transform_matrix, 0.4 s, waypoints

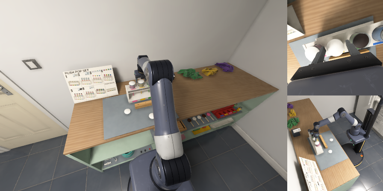R 702 -48 208, 27 1 -96, 1 -100 -1, 68. Base. Head -17 46. Camera 20 130 743, 67 -20 -72, -28 -96 0
matrix: 0.964 0.012 0.267 0.702 0.010 -1.000 0.011 -0.048 0.267 -0.008 -0.964 0.208; gripper: 0.068
base: 0.000 0.000 0.000
head: -0.289 0.797

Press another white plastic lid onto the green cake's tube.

matrix: 0.964 0.012 0.266 0.699 0.010 -1.000 0.011 -0.044 0.266 -0.008 -0.964 0.225
